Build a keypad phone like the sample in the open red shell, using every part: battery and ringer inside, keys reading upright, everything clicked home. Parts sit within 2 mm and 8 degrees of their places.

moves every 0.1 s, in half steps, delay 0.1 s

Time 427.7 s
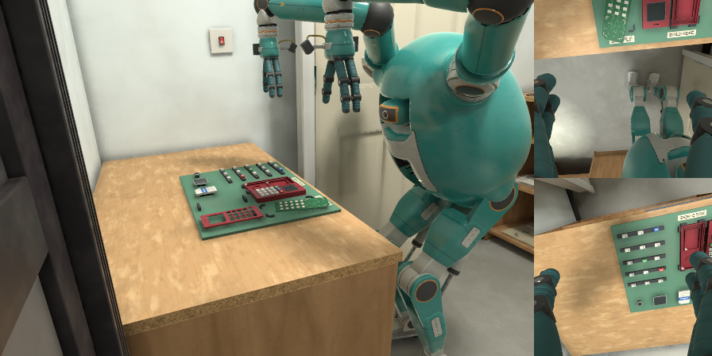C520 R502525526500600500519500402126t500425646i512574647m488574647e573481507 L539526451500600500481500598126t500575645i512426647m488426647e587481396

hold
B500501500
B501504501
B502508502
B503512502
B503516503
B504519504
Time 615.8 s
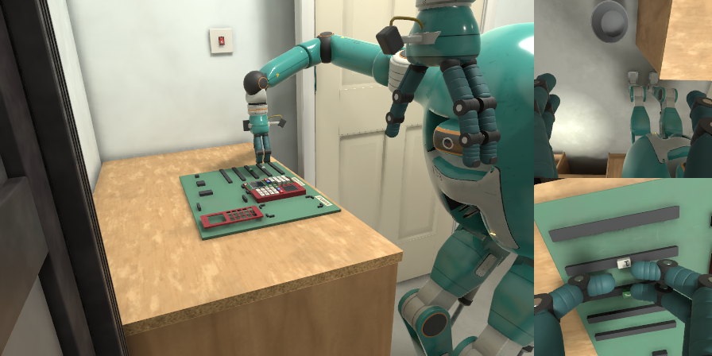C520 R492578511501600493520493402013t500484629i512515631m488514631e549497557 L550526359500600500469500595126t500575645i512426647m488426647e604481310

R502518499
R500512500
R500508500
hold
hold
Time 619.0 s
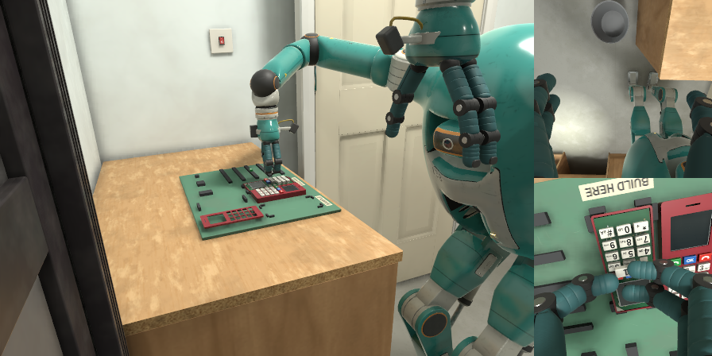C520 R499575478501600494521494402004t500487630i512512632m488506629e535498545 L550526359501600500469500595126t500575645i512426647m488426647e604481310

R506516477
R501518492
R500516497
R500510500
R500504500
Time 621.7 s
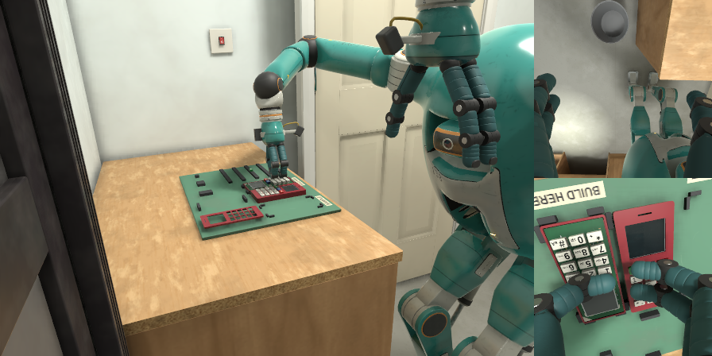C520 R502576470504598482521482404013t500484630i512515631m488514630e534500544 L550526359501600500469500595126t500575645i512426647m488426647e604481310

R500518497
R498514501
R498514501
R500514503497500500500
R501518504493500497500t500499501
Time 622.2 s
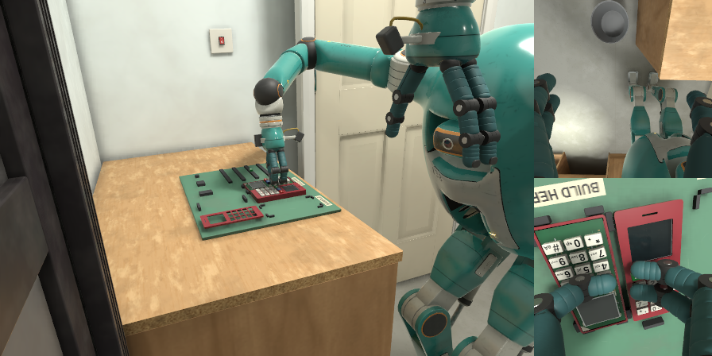C520 R502580469504598482521482404012t500485629i512515631m488514630e533501544 L550526359500600500469500595126t500575645i512426647m488426647e604481310

R501520504491500497500
R501520502491500497500t500496504
R501520502t500495504
Rt500494505
hold
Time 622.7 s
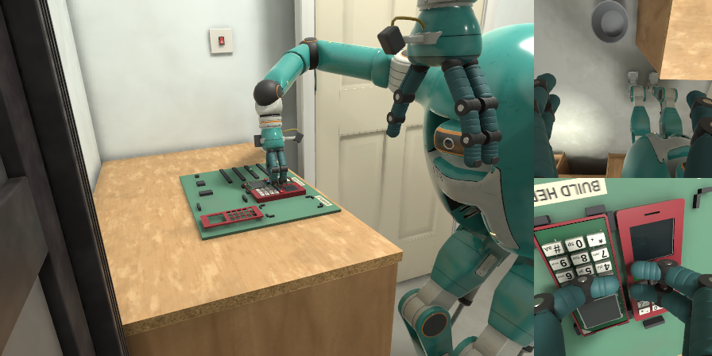C520 R502580470504597478521477405009t500488627i512515631m488514630e534501545 L550526359500600500469500595126t500575645i512426647m488426647e604481310

Rt500493506
R501506502t500492506e502492499
R503490500e506492505
R507480503500494500500t500492506e507494507
R512476504506486501500t500495503e503490500
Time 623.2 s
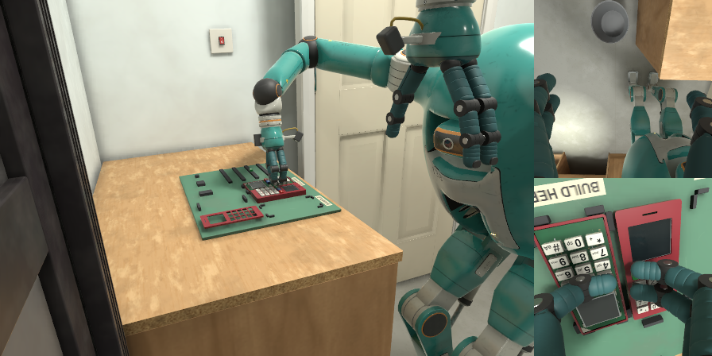C520 R502579470505597477521477405013t500484630i512515631m488514630e535500545 L550526359501600500469500595126t500575645i512426647m488426647e604481310

R516484501506484501500t500502499
R517496500506486501500t500504497
Rt500505497
R503500500t500503498
R501500502500498500500
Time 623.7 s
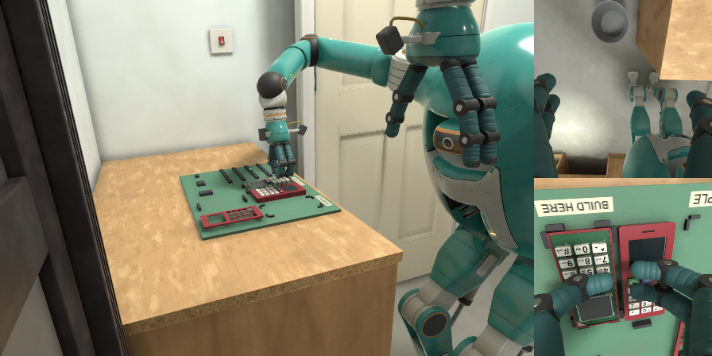C520 R505576470506598482531482407014t500483631i512515631m488514630e535499545 L550526359501600500469500595126t500575645i512426647m488426647e604481310

hold
hold
R500510500
R500520500
R500520500
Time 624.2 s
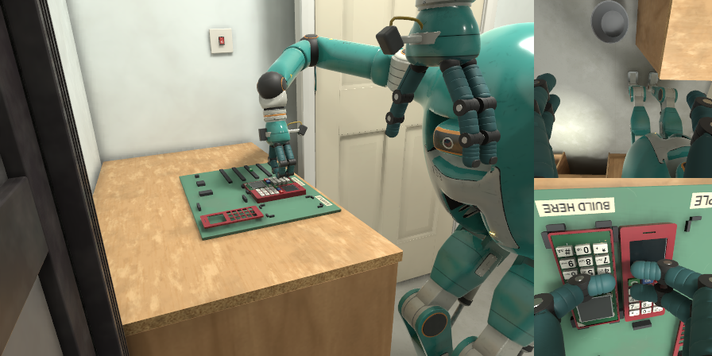C520 R505576471506598482532482407013t500484630i512515631m488514630e535499545 L550526359500600500469500595126t500575645i512426647m488426647e604481310

R500514500
R498512501493500497500
R500514503489500495500
R500518503t500499501
R500522503496500498500
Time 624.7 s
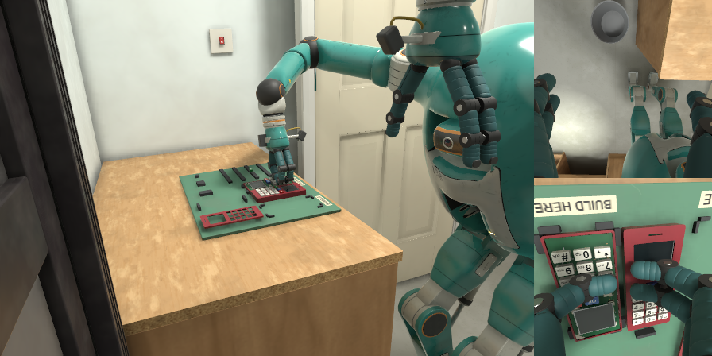C520 R505580471507597479532477408011t500486628i512515631m488514630e535501546 L550526359500600500469500595126t500575645i512426647m488426647e604481310

R501522502t500497503
Rt500496504
Rt500495505
Rt500494505
R503518500
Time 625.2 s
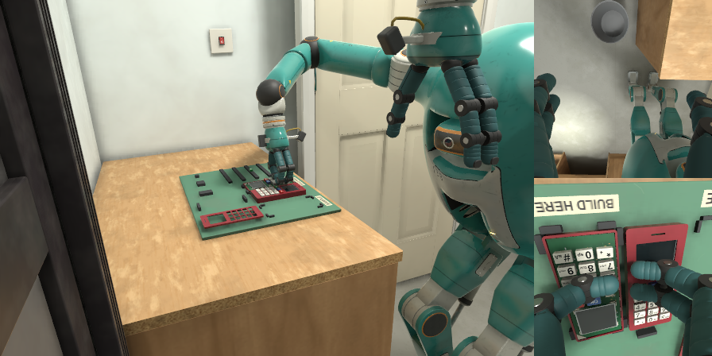C520 R505580471506597478532478408010t500487627i512515631m488514630e535501546 L550526359500600500469500595126t500575645i512426647m488426647e604481310

R503506500t500493506
R503492500498500497500t500493506
R507482503502500499500t500493505
R511476502504500502500
R513482501504500502500t500501499
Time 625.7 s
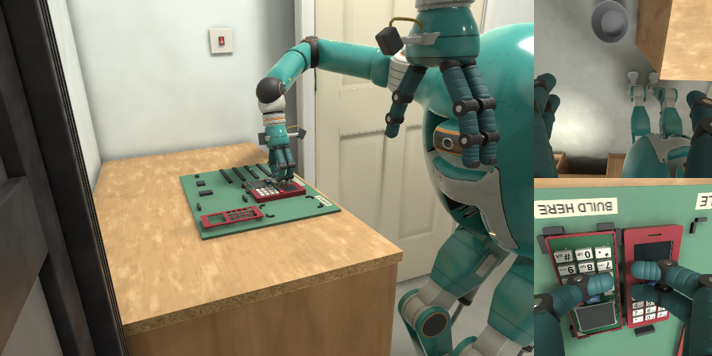C520 R506578471507598479532478408015t500482632i512515631m488514630e536500547 L550526359501600500469500595126t500575645i512426647m488426647e604481310

R514494502506502501500t500504497
R508500501
hold
hold
R502510499
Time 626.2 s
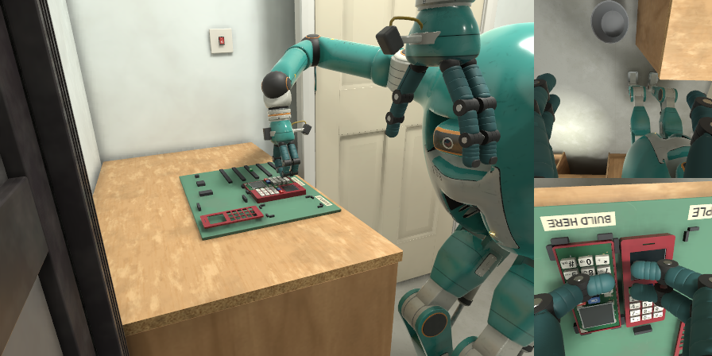C520 R508576472506598483531482407013t500484630i512515631m488514630e537499547 L550526359500600500469500595126t500575645i512426647m488426647e604481310

R502518499
R502518499
R499516498
R500514500
R500514503
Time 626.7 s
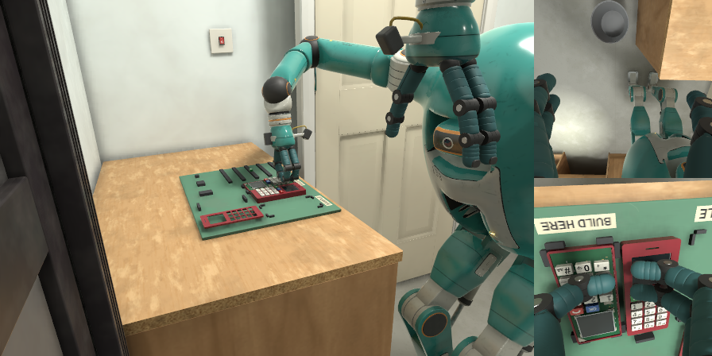C520 R508579471506598482531482407013t500484630i512515631m488514630e536500546 L550526359501600500469500595126t500575645i512426647m488426647e604481310

R500518503493498497500
R500520503489498495500
R500520503492500496500t500497503
R501520502495500496500t500496504
Rt500495505
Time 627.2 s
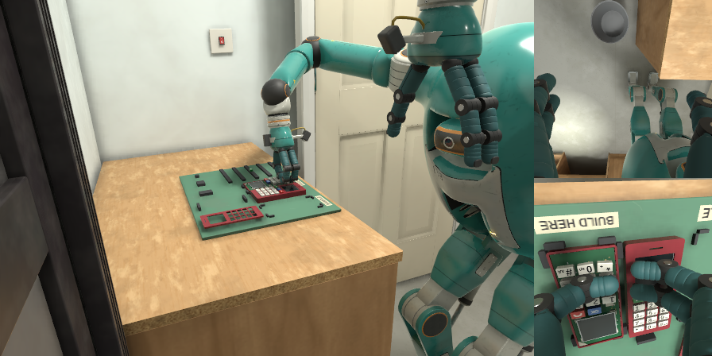C520 R508580472506598479532478408010t500487627i512515631m488514630e537501548 L550526359500600500469500595126t500575645i512426647m488426647e604481310

Rt500494505
hold
Rt500493506
Rt500492506
hold
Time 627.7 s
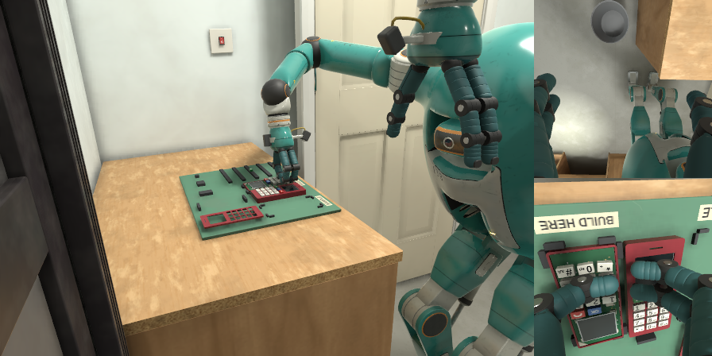C520 R508580472506598479532478408010t500487627i512515631m488514630e537501548 L550526359500600500469500595126t500575645i512426647m488426647e604481310

Rt500492507
R501522502t500491507
hold
Rt500490507
hold
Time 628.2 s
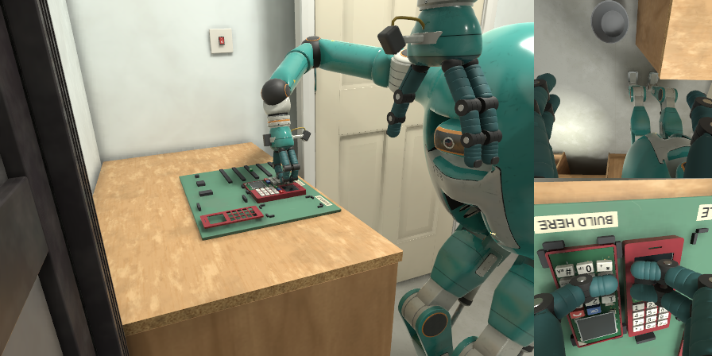C520 R508580472506598479532478408010t500487628i512515631m488514630e537501548 L550526359500600500469500595126t500575645i512426647m488426647e604481310

hold
R501512502t500489508
R502502503
R502494503t500489507
R501490502
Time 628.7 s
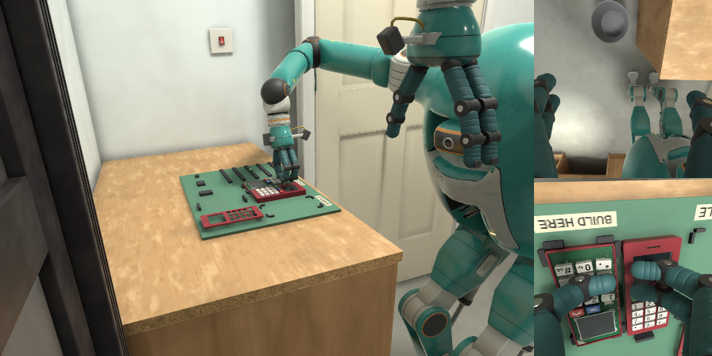C520 R508579472507597478532477408012t500485630i512515631m488514630e537500548 L550526359500600500469500595126t500575645i512426647m488426647e604481310

R501494502t500494503
Rt500498501
R500500500t500501500
Rt500503498
R502500499t500500497i500504500m500506501
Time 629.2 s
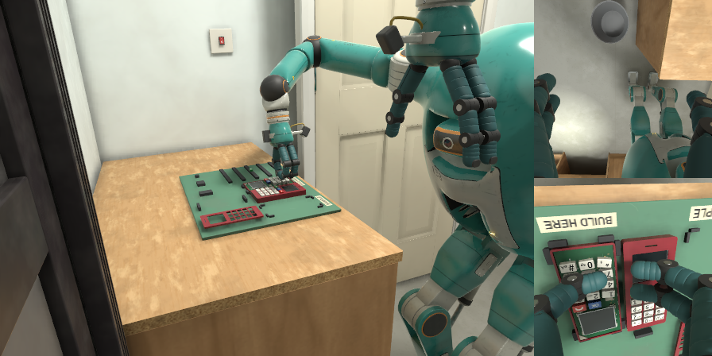C520 R508577472508597477532476408020t500477635i512515631m488514630e538500549 L550526359500600500469500595126t500575645i512426647m488426647e604481310

R503496498t500493496i500513500m500514501
R505494497503500500500t500489497i500516500m500517500
R507492493507500503500
R509492491509500503500e490488485
R510494493512500504500e488492486
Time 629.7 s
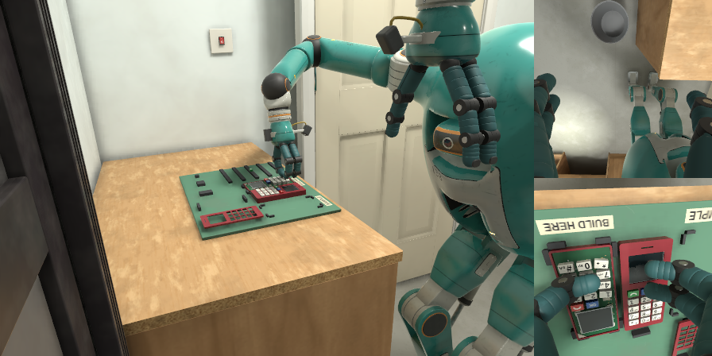C520 R509576471507598479532478408042t500469630i512529631m488529631e537500548 L550526359500600500469500595126t500575645i512426647m488426647e604481310

R511498492512500504500t500499499m500501500e486494483
R510500493511500505500e487494485
R508500494508500504500e490500490
R507502495506500501500
R507504495504500499500
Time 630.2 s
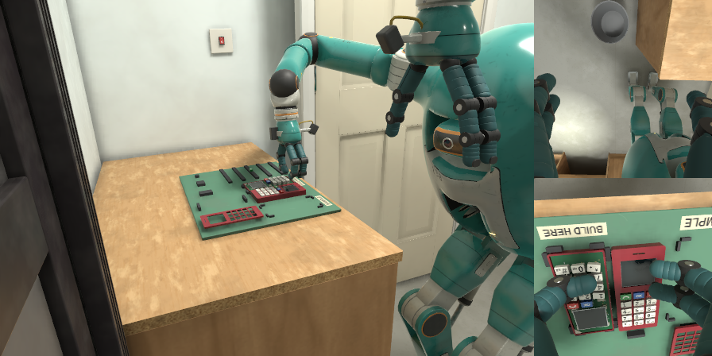C520 R512575470503599489532488406047t500467629i512531631m488531630e534498544 L550526359500600500469500595126t500575645i512426647m488426647e604481310

R502502496
hold
hold
hold
R497510500500516500500
R492518499500530500500
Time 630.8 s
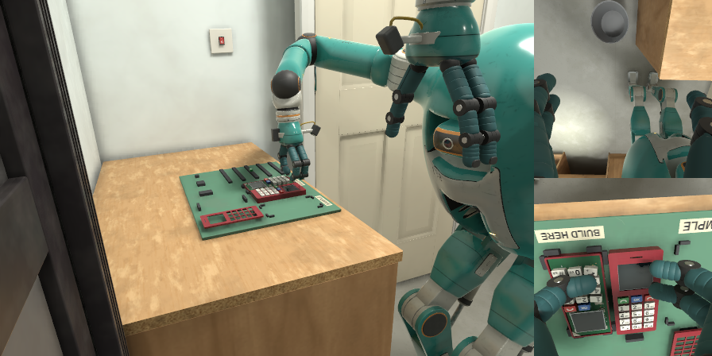C520 R513576469503600491532491406047t500467629i512531631m488531630e533498543 L550526359500600500469500595126t500575645i512426647m488426647e604481310

R493518497500522500500
R499514498
R500508500
R501504502500498500500
R506502501500482500500
